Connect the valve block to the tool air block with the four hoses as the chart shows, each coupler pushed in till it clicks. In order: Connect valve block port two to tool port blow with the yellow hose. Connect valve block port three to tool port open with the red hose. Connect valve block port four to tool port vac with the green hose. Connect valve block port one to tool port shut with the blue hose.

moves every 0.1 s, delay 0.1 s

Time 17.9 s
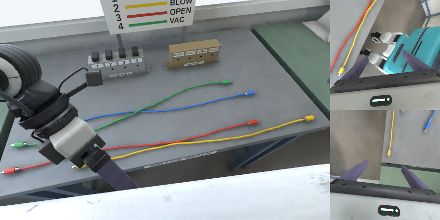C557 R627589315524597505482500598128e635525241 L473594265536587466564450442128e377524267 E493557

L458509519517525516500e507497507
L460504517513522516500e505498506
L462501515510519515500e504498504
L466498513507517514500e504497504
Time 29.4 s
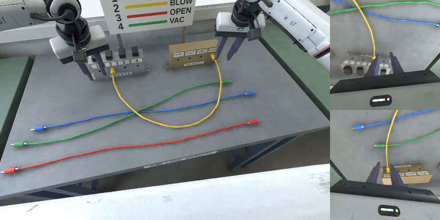C557 R555603375503597525401500512035e596556299 L438603351488597522414501449035e393527284 E493557

R512495465499518500500 L470496456499481500500e472493473
R512497465499517500500 L469497455499481500500
R513498465499517500500e521493487 L468498454499482501500
R513499464499517500500e522487487 L468499454499483501500
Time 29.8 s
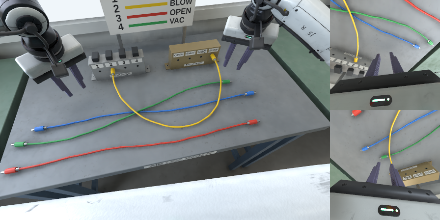C557 R560600360510597524408500539035e604557293 L425600333483597518432501427035e380525272 E493557

R512500464499517500500e521488486 L469501454498483500500
R512502464499517500500e519488486 L469503454498483500500
R513504465499518500500e517492485 L469504454499482500500
R512505465499518501500e515497484 L469505455499482500500
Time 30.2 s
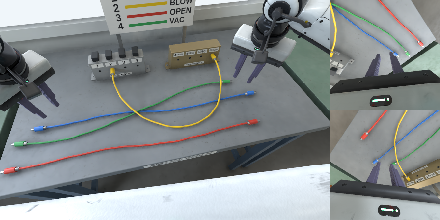C557 R565600344516597521421500561035e613551286 L411600313479597512453501412035e369526255 E493557

R511506465499518501500 L470506456499482500500
R511506467499519500500e512495487 L472507459499481500500
R511507470499519500500e511492488 L474507461499481500500
R509508474499519500500e510495489 L477508465499482501500
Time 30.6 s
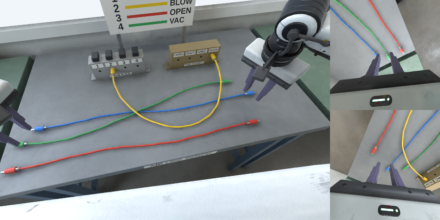C557 R570602329520597515441500581035e619550280 L398603294477597506479501402035e362530236 E493557

R508510476499518500500 L480509470499482501500
R506510481499517500500 L484510476499482500500
R505509486499516500500 L489509483499483500500
R503508491500514500500 L493508489499487500500
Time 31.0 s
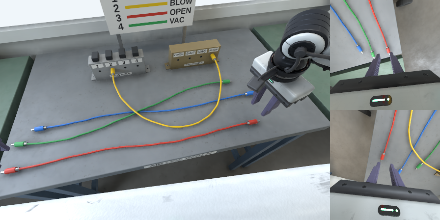C557 R574606319523597509465500594035e623549275 L389606280476597499507500400035e361533221 E493557

R502507495500510500500 L496507494500491500500
R501505498500505500500 L498505498500494501500
L499502499
L500500500500500500500
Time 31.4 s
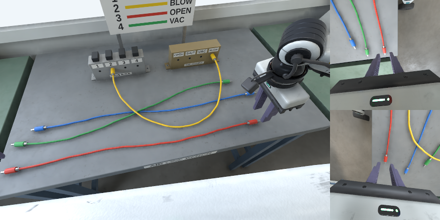C557 R575609316525597505481500598035e623550275 L387610277476597494522500403035e361534220 E493557

hold
hold
R498510500 L499510501
R497521500 L499520501500501500500
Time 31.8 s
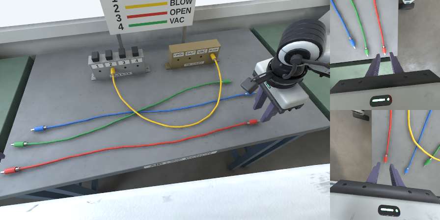C557 R575609316525597505481500598035e623550275 L387609277476597494522500402035e361534219 E493557

R498530500 L499529501
R498533500 L500533501500501500500
R499525500 L500525500
R500513500 L500512500
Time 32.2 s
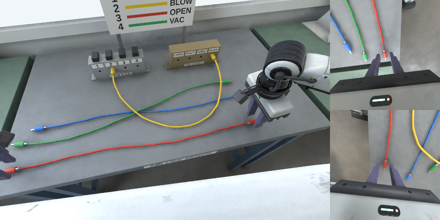C557 R574621316525597505481500598035e622554274 L386621278476597494521499402035e361535223 E493557

L500504500
hold
hold
R500500500499501500464 L500500500500500500464
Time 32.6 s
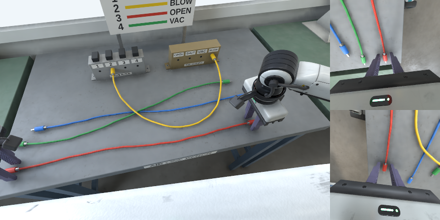C557 R574624316525597505480500598035e622555274 L386624277476597494521500402035e361535224 E493557

hold
R500500500500500500500
R500500500
hold
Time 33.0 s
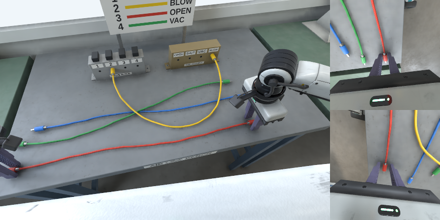C557 R574624316525597504481500598025e621555274 L387624277476597494521500402015e361535224 E493557

hold
R499499501 L500499501500501500500
R498491504500498500500 L501491504500502500500
R497483507500495500500 L502483509501504500500
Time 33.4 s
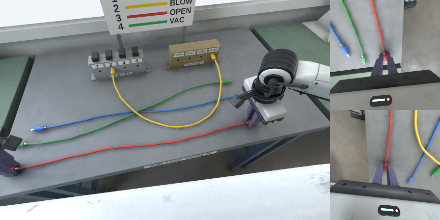C557 R574624316525597504481501598014e621555274 L387624278476597495520499402014e361535224 E493557

R495477512500493500500 L503478514500507500500
R493475515500491500500 L504475517500509500500
R492477517500491500500 L504477519500509500500
R493481515500493500500 L504481517500507500500
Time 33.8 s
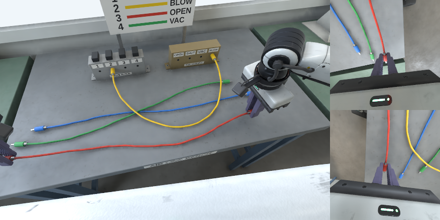C557 R571614322524597507469500595014e620553277 L388614284476597498509500400014e361534225 E493557

R496489509500496500500 L502489510500504500500
R499496503 L501496503
hold
L500500500
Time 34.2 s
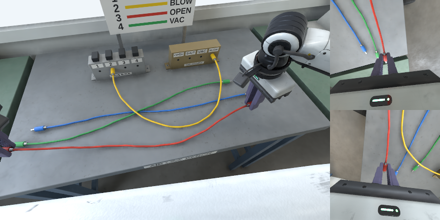C557 R570610325523597508465500593014e618552281 L389610288475597499504500400014e361533229 E493557

hold
hold
R496496506500496500500 L504496508500505500500
R491492514500490500500e497500505 L509492518500510500500e502493518
R485489520500486500500e489494515 L516488527499514500500e504490528
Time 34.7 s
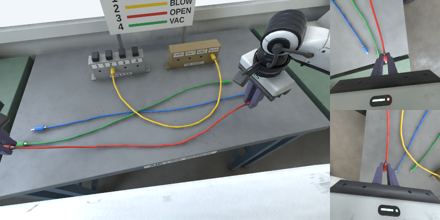C557 R568608328523597510458500591014e617553282 L391609292475597501496500400014e362532232 E493557

R480488524500484500500e487488519 L522487533500516500500e508490533
R477487526500482500500e486490519 L527488536500517500500
R475488525501482501500 L531489537500518499500
R474491524501483501500 L535491537501518499500
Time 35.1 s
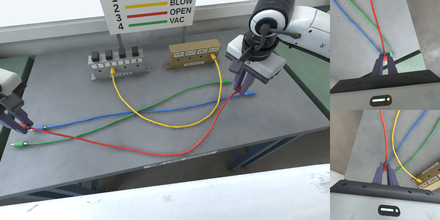C557 R560603337520597515439501579014e612549289 L400603305476597506475499403014e365528244 E493557

R473492523501483500500 L537493537501518500500
R472493523500483500500 L538495536500517500500
R472496522500483500500 L538496535500516499500
R472498521501483500500 L539497535501517499500
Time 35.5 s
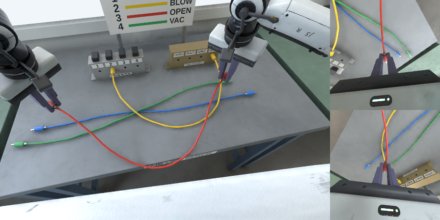C557 R548600348515597519420501560014e603548297 L417600320478597511450499413014e373525262 E493557

R472499520501483500500 L540498535501517500500e528494533
R472500520501483501500 L540501534501517500500
R472502520500483501500 L539502534501517500500
R472504519501483500500 L539504534501517499500
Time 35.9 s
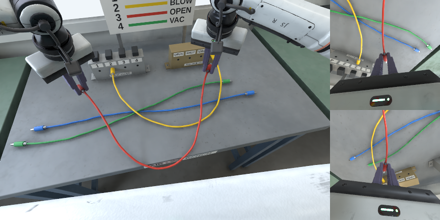C557 R536600357509597523407500538014e594547302 L434600335482597516430499429014e386523277 E493557

R473506519501483500500 L538506533501518499500
R475508518501482501500 L535508531501518499500
R476510517500482501500 L532510529501518500500
R479512516500482500500 L528512527501518500500
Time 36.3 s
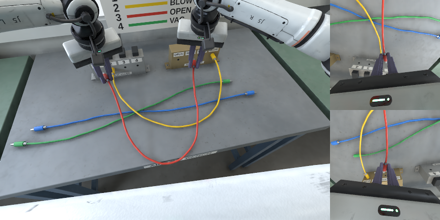C557 R524603365503597524401500512014e585547306 L450603349488597520413500450014e399526288 E493557

R482513515501483500500 L524515524501518500500
R485514513501484501500 L518515520501516499500
R489515511501486500500 L512515516501514499500
R493515509500491500500 L506514512501509500500
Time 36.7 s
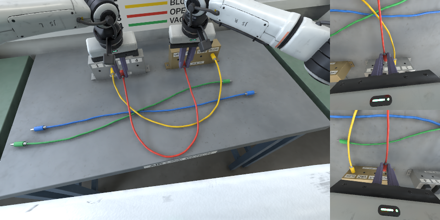C557 R516610372496597524401500484014e577549308 L461610360495597524403500476014e410532293 E493557

R496514507500496500500 L502514509500504500500
R498508504 L501508505
L500503501
hold
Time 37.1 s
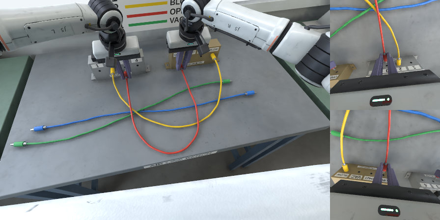C557 R515614374495597524402500480014e575550308 L462614362495597524402500480014e412534294 E493557

hold
R499500506500499500500 L498499506
R498500511 L497499511501500501500
R497500512 L498499512
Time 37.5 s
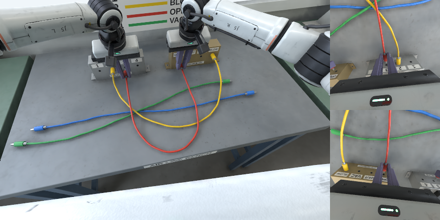C557 R515614375495597524402500479014e575550309 L461614364495597524402500480014e413534294 E493557

R497500511 L498500511
R497499511 L498499511
R497500512 L497500512
R497500513 L497500513
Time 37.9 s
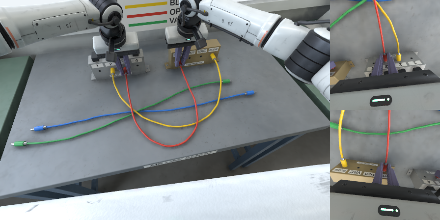C557 R514614380495597523402500480014e570549310 L460614368495597524402500480014e416535296 E493557

R497500514 L497500513
R497500511 L497500512
L498500508
R499500505 L499500503
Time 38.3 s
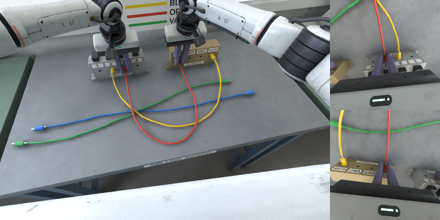C557 R514614381496597522402500480014e566548311 L460614370495597523402499480014e418536297 E493557

R500500500 L500500498
R500500499 L501500497
L500500497
hold
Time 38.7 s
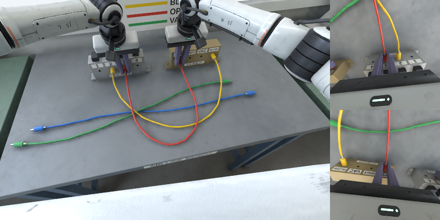C557 R514614380495597524402500480014e570549310 L460614369495597525402500480014e416535295 E493557

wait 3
R500499498
hold
hold
R500499498500500500522 L500500497499500500522
hold
hold
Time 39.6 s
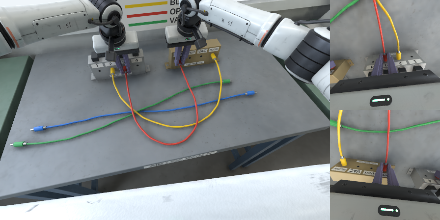C557 R514614380495597525402500480014e570549309 L460614369495597525402500480014e416535295 E493557

hold
hold
hold
R500499500 L500499499
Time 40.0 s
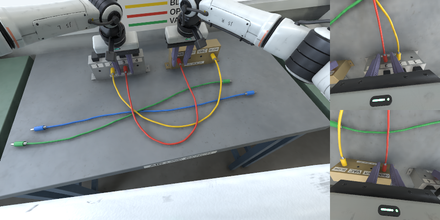C557 R514613380495597525402500480036e570549310 L460614369495597525402500480036e416535296 E493557

R502492498500502500500 L498491496500498500500
R504483497500505500500 L495483493500496500500
R507481496500510500500 L490481489500492500500
R510484496500515500500 L485484485500487500500
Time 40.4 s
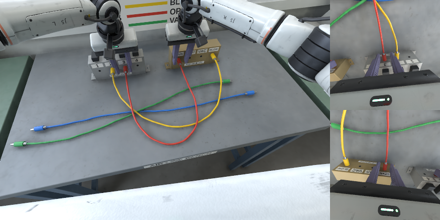C557 R515610379496597525401500483036e571547310 L459610367494597525403500477036e414533295 E493557

R513487496499518500500 L480486481500485500500
R515488495499519500500 L477488477499485500500
R517490494500518500500 L473490475499485500500
R518491494500518500500 L471492472499485500500
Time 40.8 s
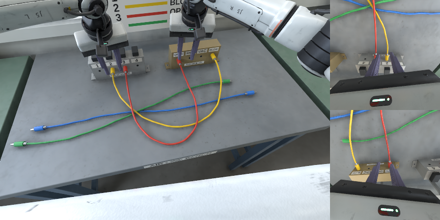C557 R520603377502597525400500509036e574544310 L451603359489597523409500458036e405528291 E493557

R520493494500518500500 L468494470499485500500
R521495493500518500500 L466495468499485500500e471491479
R522497493499518500500 L464496467500485500500
R523498493499517500500 L464497466500485500500
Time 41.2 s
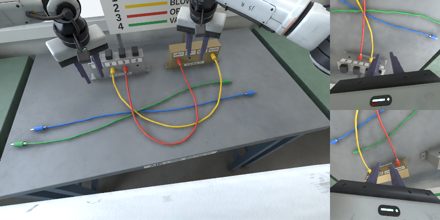C557 R529600374508597524406499535036e579543309 L437600346484597520421500438036e392525283 E493557

R523499493500517499500e511503496 L462499465499485500500
R523500493500518500500e510506496 L462500464499485500500
R523501493499518500500e509505496 L462502465499485500500
R523502492499518500500e510502496 L462502466499484500500
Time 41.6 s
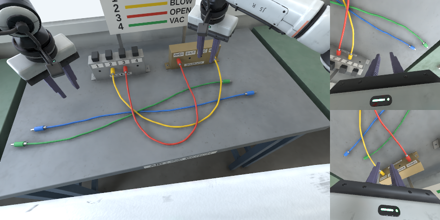C557 R539600371514597520419499559036e584545307 L420600331481597517438501422036e379524270 E493557

R522503493500518500500 L463503466499485500500
R522505493500518500500 L464504466499485501500
R521506493500518499500 L466506469499485501500
R519506494500518499500 L468506471499485500500
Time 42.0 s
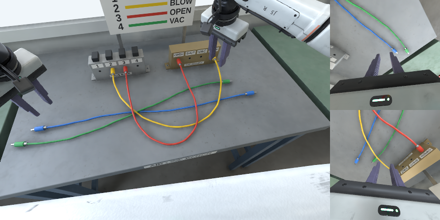C557 R549601368519597516439499579036e589546305 L404601316477597511457501410036e369526254 E493557

R517507495500518500500 L471507473499485500500
R516507495499518500500 L474508475500485500500
R514508495499518500500 L477508478500485500500
R511509496500517500500 L481508482499485500500
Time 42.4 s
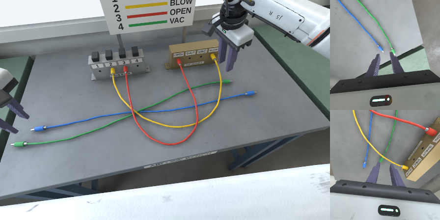C557 R556604365523597509463500593036e591547304 L391604304476597506479501402036e363529240 E493557

R508508496500516500500 L486508487499486501500
R506508497500514500500 L490508490500488501500
R504507499500511500500 L494507494500491500500
R502506499500507500500 L497506497500494500500
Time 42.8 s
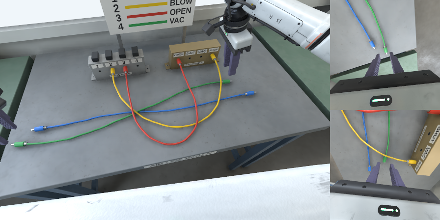C557 R560608364524597503486500599036e591549303 L384608298475597500500500400036e362531235 E493557

R500503499500503500500 L499503499500497500500
R500501500500501500500
hold
hold
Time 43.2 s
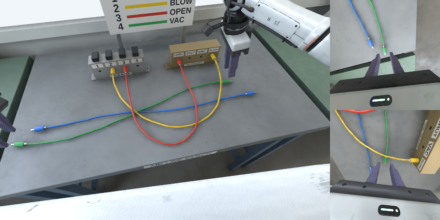C557 R561609363524597502493500600036e590550303 L383609297475597499506500400036e362532234 E493557

hold
hold
hold
R500500501
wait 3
R500510499 L499510501
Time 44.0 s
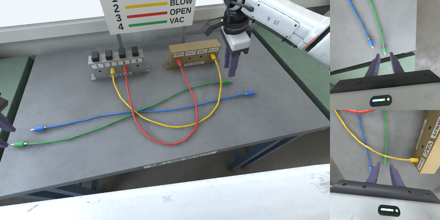C557 R561609364524597502493500600036e590550303 L383609297475597499505500400036e362532234 E493557

R500521499500499500500 L499521501
R500531499 L499530501
R500533500500499499500 L500533501
R500525500 L500525501e501503508
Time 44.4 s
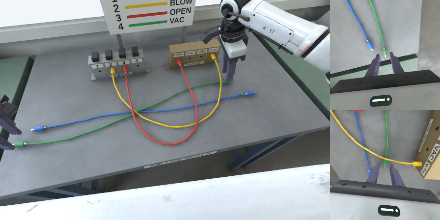C557 R561617363524597502492500600036e590553303 L383617297475597499506500400036e362533236 E493557

R500513500 L500513500e501499505
L500504500
hold
hold
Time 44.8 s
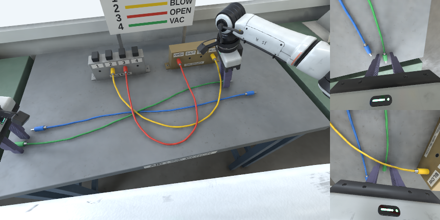C557 R561624364525597502492500600036e589556302 L383624298475597499505500400036e363534238 E493557

R500501500500500500464 L500501500500500500464
hold
hold
hold
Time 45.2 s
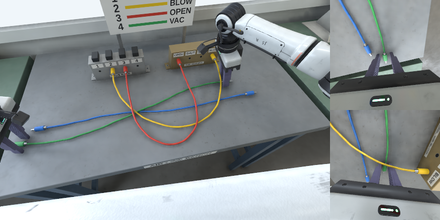C557 R561624364525597502492500600016e589556302 L383624298475597499505500400036e363534238 E493557

hold
hold
hold
hold
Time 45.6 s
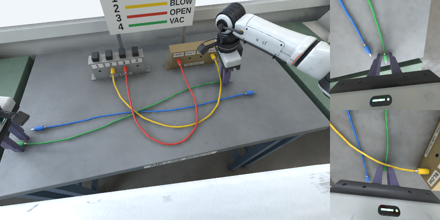C557 R561624364525597502492500600014e589556302 L383624298475597499505500400017e363534238 E493557

hold
hold
R501499500500499500500 L500499501500501500500
R503492502500497500500 L504491505500503500500
R506482504500495500500 L509482509500505500500
